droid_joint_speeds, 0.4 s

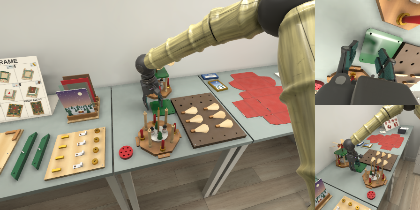R joints 123 -1 47 89 -55 -60 44, 740 141 45, 6 -13 -99, 39 -91 14, 60. Torso joints 537. Camera 133 14 574, 74 13 -66, 17 -99 0

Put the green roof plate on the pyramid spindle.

[-0.05, 0.03, -0.05, 0.01, -0.06, 0.06, -0.02, 0.46, -0.001]
